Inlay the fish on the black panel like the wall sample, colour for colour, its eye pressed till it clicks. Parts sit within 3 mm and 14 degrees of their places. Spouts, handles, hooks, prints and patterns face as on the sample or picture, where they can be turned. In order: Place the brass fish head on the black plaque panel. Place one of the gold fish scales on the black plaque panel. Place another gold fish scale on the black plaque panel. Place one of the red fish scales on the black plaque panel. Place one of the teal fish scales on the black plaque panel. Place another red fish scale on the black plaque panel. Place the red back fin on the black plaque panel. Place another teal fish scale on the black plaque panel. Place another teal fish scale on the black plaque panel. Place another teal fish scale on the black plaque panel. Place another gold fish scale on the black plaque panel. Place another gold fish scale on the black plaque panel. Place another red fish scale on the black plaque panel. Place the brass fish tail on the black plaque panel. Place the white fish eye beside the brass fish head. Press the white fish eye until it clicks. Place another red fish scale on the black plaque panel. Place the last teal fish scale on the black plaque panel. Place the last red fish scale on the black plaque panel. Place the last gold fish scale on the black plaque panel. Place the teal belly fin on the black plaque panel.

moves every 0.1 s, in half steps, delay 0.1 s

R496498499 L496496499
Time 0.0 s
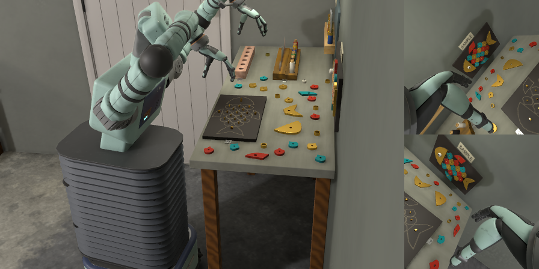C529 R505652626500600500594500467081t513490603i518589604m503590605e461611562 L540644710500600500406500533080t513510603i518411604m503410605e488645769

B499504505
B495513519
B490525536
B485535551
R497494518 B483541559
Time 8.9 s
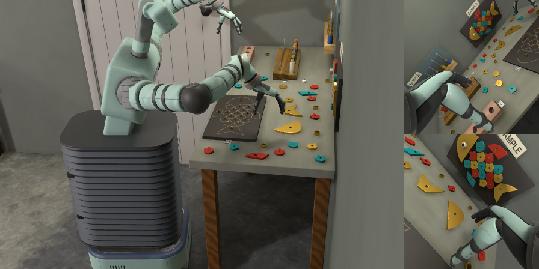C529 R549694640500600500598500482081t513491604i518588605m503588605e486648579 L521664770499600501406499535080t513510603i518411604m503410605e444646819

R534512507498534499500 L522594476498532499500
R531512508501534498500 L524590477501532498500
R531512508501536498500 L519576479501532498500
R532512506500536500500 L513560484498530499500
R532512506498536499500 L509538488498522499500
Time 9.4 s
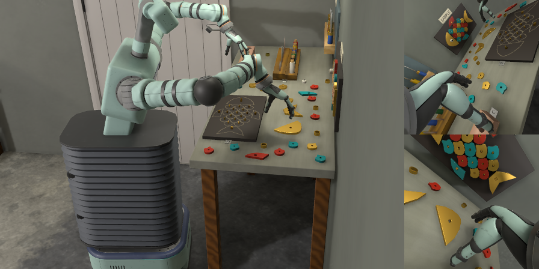C529 R559698642500600500587501450081t513491604i518588605m503588605e495648591 L527688764500600500421500561080t513510603i518411604m503410605e447646818

R531512508499534497500 L505520493500514500500
R531514508501534498500 L501508496
R531516508501536498500 L499500497501502498500
R526522506501536498500
R520530504500532500500
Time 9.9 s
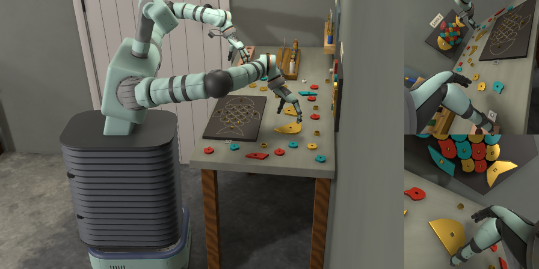C529 R569704645500600500562500422081t513491604i518588605m503588605e503650608 L529693763500600500427500568080t513510603i518411604m503410605e449645817

R513526501500524500500
R506516500499514497500
R501504498499506497500
R496498499500502500500
hold
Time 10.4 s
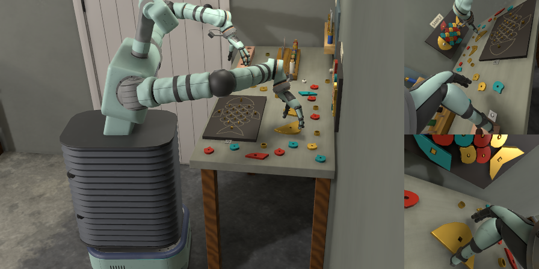C529 R572708645500600500551500414081t513491604i518588605m503588605e505653614 L529693763500600500427500568080t513510603i518411604m503410605e449645817

hold
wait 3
L495494496
L493492495
hold
hold
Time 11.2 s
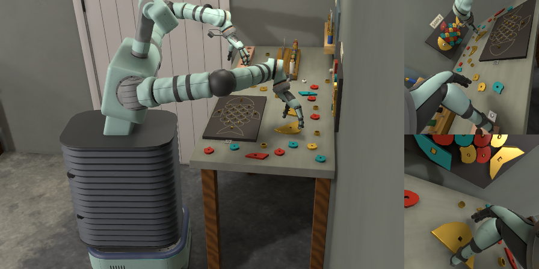C529 R572708646500600500551500414081t513491604i518588605m503588605e505653614 L528693763500600500427500568080t513510603i518411604m503410605e449646817

hold
R499500497
R498506495
R495508496
R497508497
R496508499
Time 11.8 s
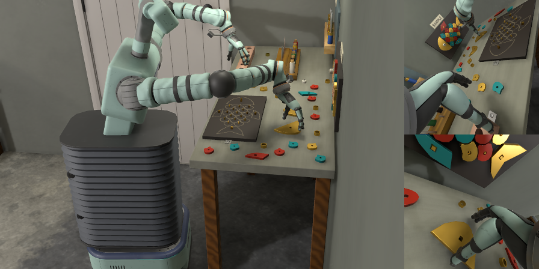C529 R572710645500600500551500414081t513491604i518588605m503588605e506654614 L528693763500600500427500568080t513510603i518411604m503410605e449646817

R496508499
R498508499
R499508497
R497508497
R496508499
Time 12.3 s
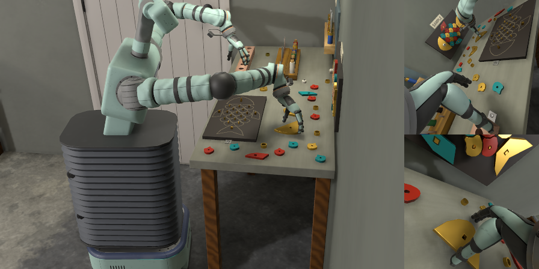C529 R572713645500600500551500414081t513491604i518588605m503588605e506655614 L528693763500600500427500568080t513510603i518411604m503410605e449646817

R496508499
R498508499
R498508499
R497510497
R497514497
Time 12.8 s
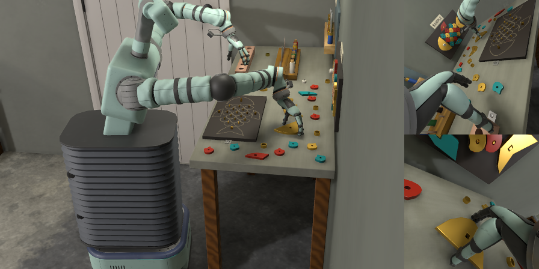C529 R572716645500600500551499414081t513491604i518588605m503588605e506657614 L528693763500600500427500568080t513510603i518411604m503410605e449645817

R499498497
hold
Rm500499501
R496498499
hold
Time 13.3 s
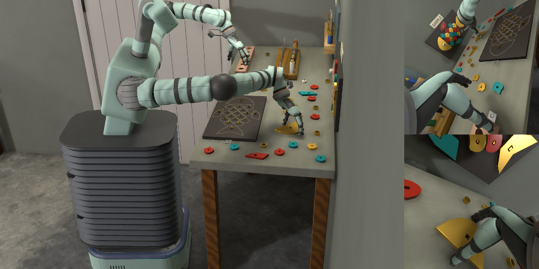C529 R572716645500600499551499414081t513491604i518588605m503587605e506657614 L528693763500600500427500568080t513510603i518411604m503410605e449645817

hold
R496500499t500505501i500495501m500494500
R496502499504500501500t500510501i500489501m500488500
Rt500513500i500488500
R496502499i500491500m500487501
Rt500506501i500498501m500498501
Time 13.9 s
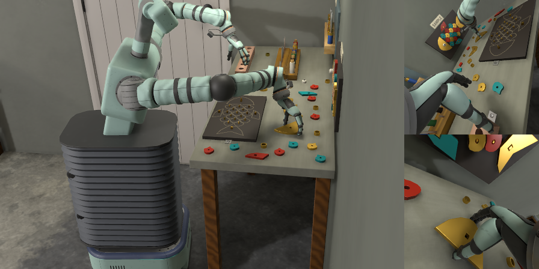C529 R572715645500600500551500414068t513500605i518578606m504582605e506657614 L528693763500600500427500568080t513510603i518411604m503410605e449645817

Rt500516502i499492502m500495501
Rt501524500i499486501m500493500
Rt501522499i499485500m500492500
Rt501521499i499482500m500491500
Rt502521498
R496496499t502522498
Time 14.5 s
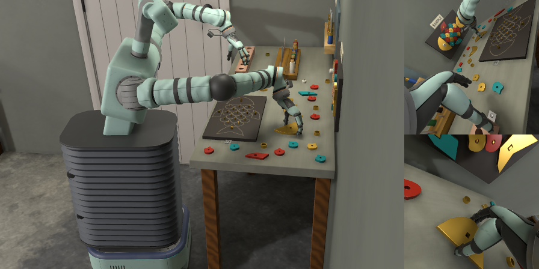C529 R572715645500600500551500414063t512504605i518579606m503580605e506657614 L528693763500600500427500568080t513510603i518411604m503410605e449645817

R496488499
R498476499
R496464499
R493458502500494500500
R491454505500488500500
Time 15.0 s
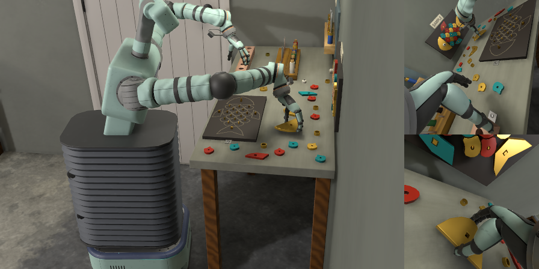C529 R571710645499600501553501415063t513503605i517578606m503579605e505653613 L528693763500600500427500568080t513510603i518411604m503410605e449646817

R487456510500480500500
R484460518501470498500
R479474526501464498500
R475488531500462500500
R472494532502462501500t500522499
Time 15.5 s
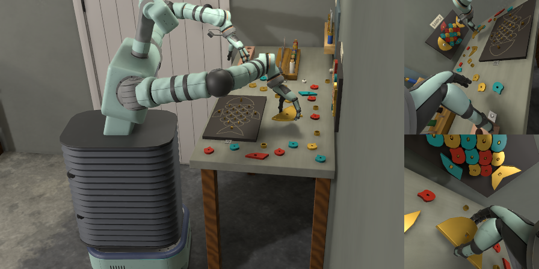C529 R568703651500600500572500431063t513503605i517578606m503579605e503650609 L528693763500600500427500568080t513510603i518411604m503410605e449646817

R472494534502464501500
R472494534500464500500
R472496534500462500500
R472496534502462501500
R474494533502464501500
